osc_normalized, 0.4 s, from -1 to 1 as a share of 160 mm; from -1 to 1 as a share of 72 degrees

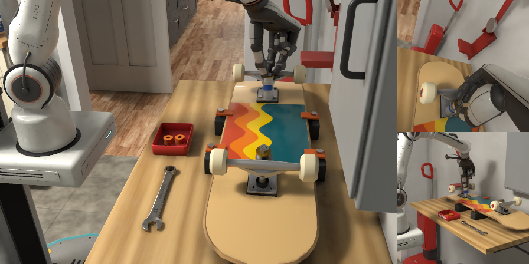R 643 191 142, 3 -16 -99, 60 80 -11, 15, tips 20 48 175, 34 82 176, 9 87 178, -14 61 81, -32 59 73. Base. Camera 647 -903 573, -16 85 -50, 99 16 -4

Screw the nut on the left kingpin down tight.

[-0.001, 0.000, -0.005, -0.001, 0.001, -0.014, 0.87, 0.005, 0.026, 0.005, -0.006, -0.013, 0.005, 0.000, -0.032, 0.000, -0.007, -0.018, 0.075, 0.006, -0.017, 0.064, 0.000, 0.000, 0.000]
